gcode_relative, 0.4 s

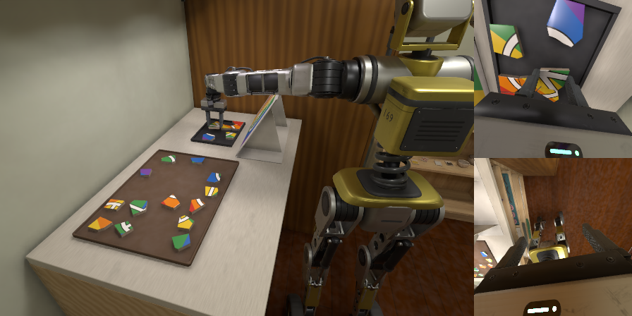R 321 -118 1258, 0 0 -100, 0 -100 0, 110. L 454 591 905, 0 0 -100, 25 97 0, 51. Base. Camera -667 423 1441, 84 5 -54, 5 -100 0

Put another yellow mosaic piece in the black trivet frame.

T2 G91 G1 X2.3 Y1.8 Z-7.6 A0.4 B0.3 C0.4 S41.1
